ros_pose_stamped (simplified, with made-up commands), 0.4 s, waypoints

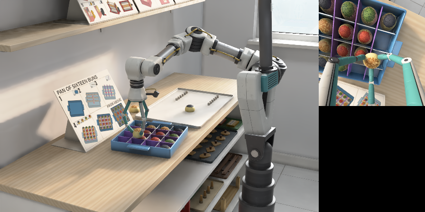R 469 262 85, -1 -1 -100, 2 100 -1, 40, tips 0 -27 199, 23 13 199, -24 12 199. Base. Camera -609 1709 821, 53 -79 -33, -83 -55 0
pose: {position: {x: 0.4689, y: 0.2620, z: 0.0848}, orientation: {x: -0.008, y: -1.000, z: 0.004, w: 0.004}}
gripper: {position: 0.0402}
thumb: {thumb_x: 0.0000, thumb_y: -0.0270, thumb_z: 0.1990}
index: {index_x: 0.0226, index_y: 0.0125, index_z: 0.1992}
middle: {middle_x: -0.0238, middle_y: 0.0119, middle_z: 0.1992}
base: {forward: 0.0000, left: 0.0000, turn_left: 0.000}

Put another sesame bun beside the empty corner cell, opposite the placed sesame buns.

pose: {position: {x: 0.4697, y: 0.2891, z: 0.0849}, orientation: {x: -0.008, y: -1.000, z: 0.001, w: 0.001}}
gripper: {position: 0.0253}
thumb: {thumb_x: 0.0000, thumb_y: -0.0219, thumb_z: 0.1978}
index: {index_x: 0.0171, index_y: 0.0093, index_z: 0.1979}
middle: {middle_x: -0.0158, middle_y: 0.0079, middle_z: 0.1972}
base: {forward: 0.0000, left: 0.0001, turn_left: 0.000}
